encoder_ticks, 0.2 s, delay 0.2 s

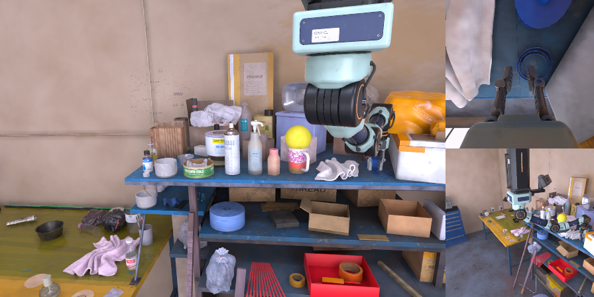R joints 17 58 50 2 -104 152, 607 -181 1304, 7 2 -100, 20 -98 -1, 28. Torso joints 593. Base. Camera -737 12 1703, 91 33 -24, 33 -94 -4
2246,2707,2617,2074,859,3773,28,593,0,0,2048

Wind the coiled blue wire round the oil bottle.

2246,2706,2615,2069,864,3772,28,593,0,0,2048
